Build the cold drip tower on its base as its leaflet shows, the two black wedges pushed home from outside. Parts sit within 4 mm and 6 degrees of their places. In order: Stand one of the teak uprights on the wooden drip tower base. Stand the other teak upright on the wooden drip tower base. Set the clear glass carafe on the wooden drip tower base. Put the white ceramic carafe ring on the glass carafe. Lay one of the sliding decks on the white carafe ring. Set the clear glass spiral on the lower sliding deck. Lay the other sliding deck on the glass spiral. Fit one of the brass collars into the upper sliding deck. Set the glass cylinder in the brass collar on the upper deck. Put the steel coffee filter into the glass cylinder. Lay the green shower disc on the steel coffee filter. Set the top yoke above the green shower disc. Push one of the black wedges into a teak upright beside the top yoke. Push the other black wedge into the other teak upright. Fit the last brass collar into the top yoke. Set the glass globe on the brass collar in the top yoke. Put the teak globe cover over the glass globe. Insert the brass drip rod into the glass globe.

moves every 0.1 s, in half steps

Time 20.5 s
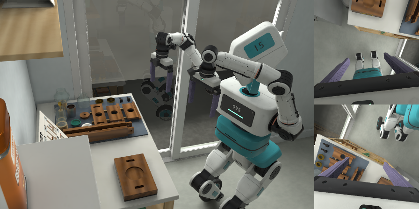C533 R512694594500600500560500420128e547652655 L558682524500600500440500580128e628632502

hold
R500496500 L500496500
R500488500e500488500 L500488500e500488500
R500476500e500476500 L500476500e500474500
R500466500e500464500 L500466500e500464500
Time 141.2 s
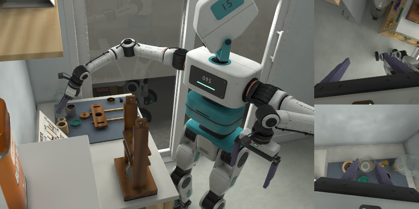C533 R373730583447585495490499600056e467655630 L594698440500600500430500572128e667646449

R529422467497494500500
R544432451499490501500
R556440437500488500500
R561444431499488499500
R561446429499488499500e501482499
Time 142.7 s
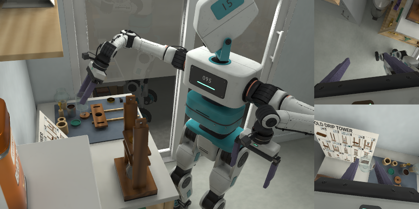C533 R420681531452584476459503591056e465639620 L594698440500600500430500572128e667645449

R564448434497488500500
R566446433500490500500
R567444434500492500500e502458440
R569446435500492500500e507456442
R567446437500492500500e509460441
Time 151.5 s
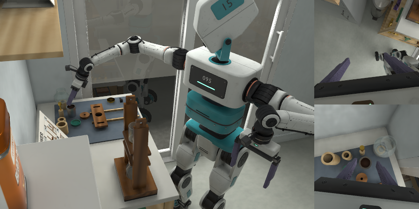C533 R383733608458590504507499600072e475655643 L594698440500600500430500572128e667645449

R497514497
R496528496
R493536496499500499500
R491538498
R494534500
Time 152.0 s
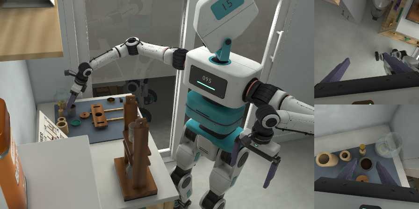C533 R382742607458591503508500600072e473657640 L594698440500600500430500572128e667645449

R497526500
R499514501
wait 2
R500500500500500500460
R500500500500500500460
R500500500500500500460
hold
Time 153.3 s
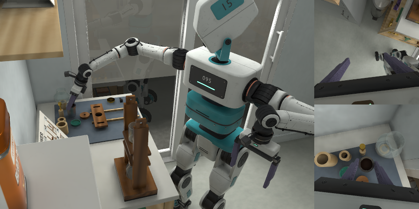C533 R381743607458591503508500600057e472657639 L594698440500600500430500572128e667645449

R511430488500498500500
R524418473499494501500
R538418454499490501500
R550426440500488500500
R557430433500486500500
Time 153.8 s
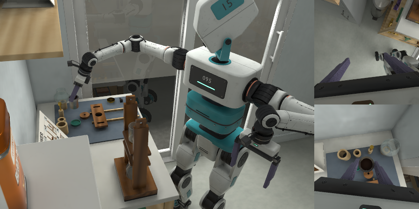C533 R391720596457590500499500600057e476654645 L594698440500600500430500572128e667645449

R558430432499484499500
R558432432499484499500
R558432432499484499500
R558432432500484500500
R558432432500484500500
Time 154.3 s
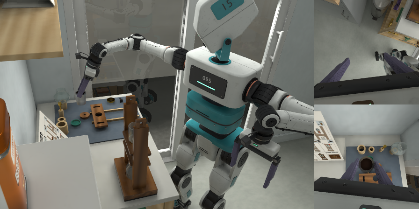C533 R405703580457590493486501599057e477653646 L594698440500600500430500572128e667645449

R557430430499484499500
R557430430499484499500e484478473
R560430430500484500500e481472470
R558430432500486500500
R558432432499486499500
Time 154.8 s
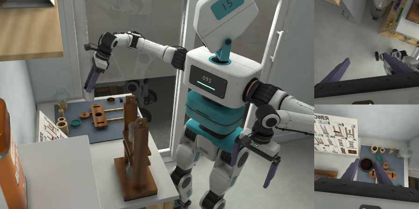C533 R423682559459590486471501596057e472647638 L594698440500600500430500572128e667645449

R557432433499484499500
R557432433500484500500
R558432432499484501500
R558430432497484500500e488456447
R559430434499484499500e492450442
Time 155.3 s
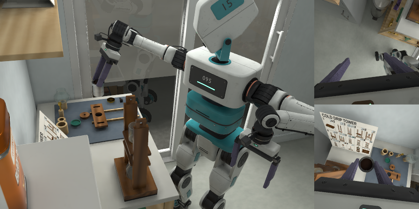C533 R439663541461590479457502590057e467637624 L594698440500600500430500572128e667645449

R559430434500484500500
R557432433499486501500
R558434432499486501500
R561434431500484500500e515440438
R563440430500486500500e524434441
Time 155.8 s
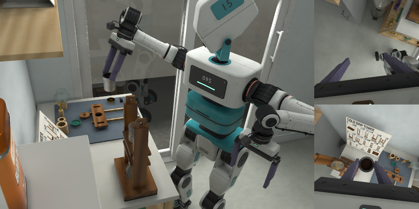C533 R455644522464590474444502583057e467623605 L594698440500600500430500572128e667645449

R567446428499488501500e525444436
R569460425500490500500e530448436
R572474422500492500500e537448434
R574494424500496500500e534462431
R570514428503500500500e530478430
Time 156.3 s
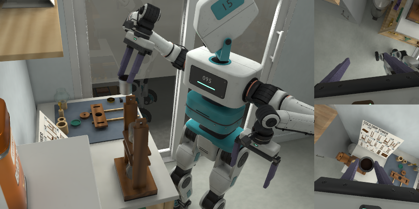C533 R475638501466590473439500579057e476608587 L594698440500600500430500572128e667645449

R556540437e518496441
R542560449e505510456
R526570465e496520472
R514572475e490524481
R508570483e488524487
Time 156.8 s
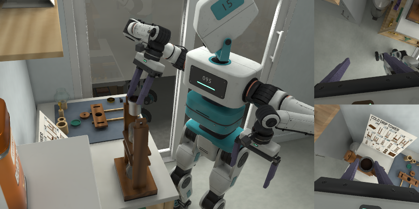C533 R484655490466590474439500579057e478611575 L594698440500600500430500572128e667646449

R504566487
R502558491
R503544494501500499500
R500524497
hold
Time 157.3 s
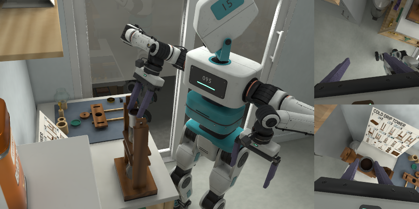C533 R484667488466591474439500579057e475616573 L594698440500600500430500572128e667645449

hold
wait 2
R500500500
R500504500
R499512501
R499520501
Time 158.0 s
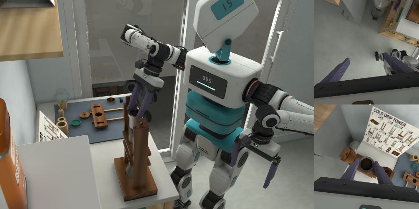C533 R484668488466591474439500579057e475617573 L594698440500600500430500572128e667645449

R500528500
R500536500
R500540500
R500540500e494510500
R500536500
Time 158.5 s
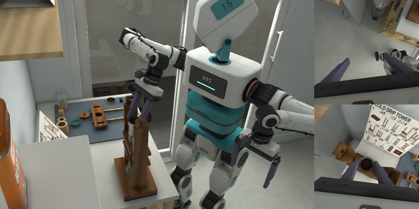C533 R484679488466591474439500579057e473621572 L594698440500600500430500572128e667645449

R501530501
R501518501
hold
R500500500
hold
R500500500500500500515
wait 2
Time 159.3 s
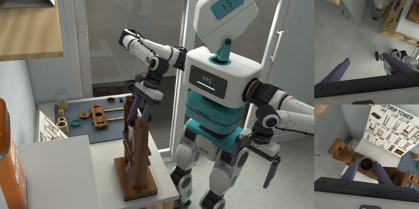C533 R484682488466591474439500579057e472622572 L594698440500600500430500572128e667645449

hold
hold
hold
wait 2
R501478501
R502454504
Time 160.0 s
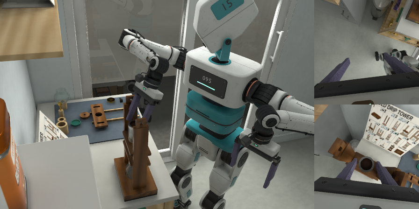C533 R484680488466591474439500579072e472621572 L594698440500600500430500572128e667645449

R486438504
R467432500
R455430500e506478514
R449430500e508478512
R442434505e505484515
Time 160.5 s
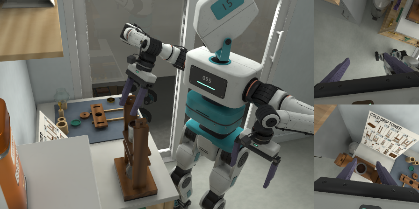C533 R475662489467591474439500579072e474616576 L594698440500600500430500572128e667645449

R439442515500500500500
R438468533500502497500
R441496552501502496500
R444526565503504494500
R448544574503506494500e473530570
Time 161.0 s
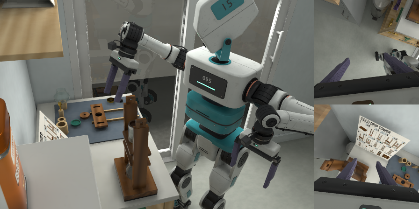C533 R459656499469592476440501580072e470619586 L594698440500600500430500572128e667646449

R448556574503508494500e476534572
R449560572503510494500e480536568
R447564571503512497500
R447566568503514497500
R449566567503514497500
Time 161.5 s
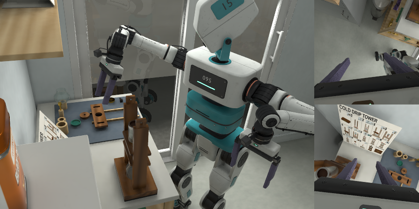C533 R444673519471594480449502586072e465629605 L594698440500600500430500572128e667645449

R449566567503514497500
R449566567503514497500
R449566567503514497500e504532552
R449566567501514499500e507528549
R449566567501514499500
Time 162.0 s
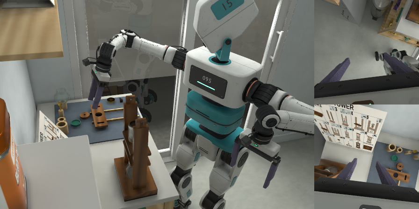C533 R430692538472595486461502592072e465639620 L594698440500600500430500572128e667645449

R449568567503514497500
R447566565503516497500
R447566565501514499500
R449566567501514499500
R449566569501514499500
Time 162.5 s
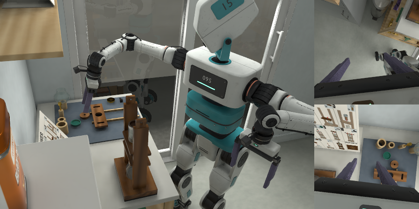C533 R416710556473596491473502596072e467647630 L594698440500600500430500572128e667645449

R449566567501514499500
R449566567501514499500
R449566567503514497500
R449566567503514497500e500508497
R450566565501514499500
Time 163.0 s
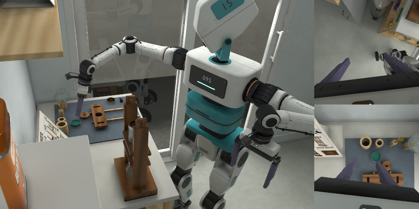C533 R401729575475597496487500599072e468652632 L594698440500600500430500572128e667645449

R454566558500512500500
R462568549501510499500
R476558530501508501500
R489544512
R497522503
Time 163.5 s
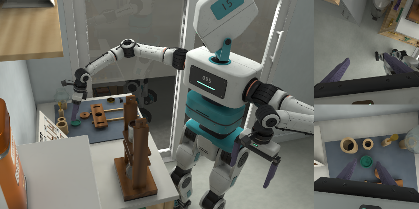C533 R393745586475597499495500600072e467656629 L594698440500600500430500572128e667645449

R499506501500500500500
R500500500
hold
hold
hold
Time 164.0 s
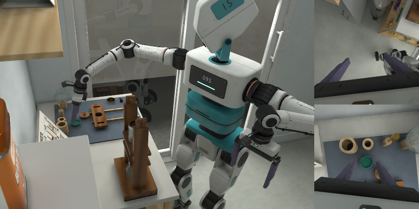C533 R393746586475597499495500600072e467656629 L594698440500600500430500572128e667645449

R500514500
R500528500
R500536500
R497536500
R497534500
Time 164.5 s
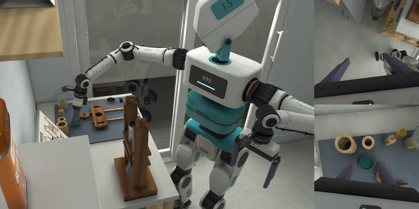C533 R393754586475597499495500600072e466659627 L594698440500600500430500572128e667645449

R497526500
R500514500
hold
R500500500
hold
R500500500501500499460
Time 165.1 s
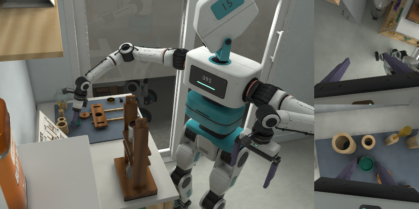C533 R392757586475597499495500600072e465660625 L594698440500600500430500572128e667645449

R500500500501500499460
R500500500500500500460
hold
R500500500500500500460
R500500500500500500490
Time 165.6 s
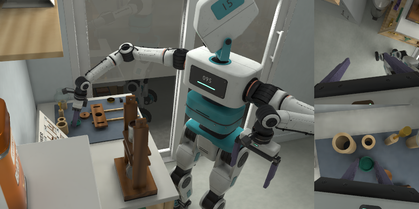C533 R393757586476597499495500600056e465660625 L594698440500600500430500572128e667645449

R500498500500500500490
R500480500500500500490e502488507
R501456499e505476512
R514434491499498499500
R530426481499494499500
